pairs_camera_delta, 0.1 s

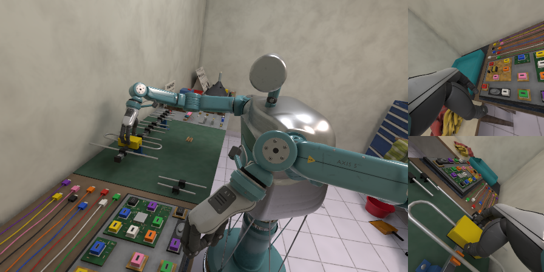R -334 13 951, -14 89 44, -20 42 -89, 42, tips 14 18 124, 24 75 125, 6 76 125. L -2 209 398, -14 89 43, 82 -15 56, 21, tips 15 -22 124, 15 -72 125, 7 -43 74. Base. Camera 1376, 14 -89 -44

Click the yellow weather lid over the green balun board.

R: position x=-3 y=+15 z=+8 rotation rx=+0.2 ry=+0.1 rz=-0.3 grip=-15 thumb thumb_x=+4 thumb_y=+40 thumb_z=-14 index index_x=-2 index_y=-21 index_z=-5 middle middle_x=-1 middle_y=-20 middle_z=-7 | L: position x=+0 y=+1 z=+0 grip=-1 thumb thumb_x=+0 thumb_y=+0 thumb_z=+0 index index_x=+0 index_y=+0 index_z=+0 middle middle_x=+0 middle_y=+0 middle_z=-1 | base forward=+0 left=+0 turn_left=+0.0
